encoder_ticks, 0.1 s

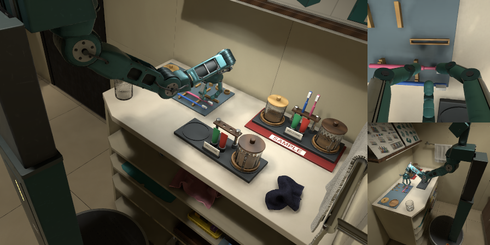R joints 11 48 58 44 -94 110, 638 -21 60, 1 9 -100, -39 -92 -8, 31, tips 0 -24 152, 21 12 153, -20 12 152. Torso joints 665. Base. Camera -263 -728 821, 57 52 -63, 72 -69 8
2177,2596,2702,2548,978,3304,31,0,-24,152,21,12,153,-20,12,152,665,0,0,2048

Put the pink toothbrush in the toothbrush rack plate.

2177,2597,2666,2547,1003,3279,31,0,-24,152,20,11,152,-20,12,152,665,0,0,2048
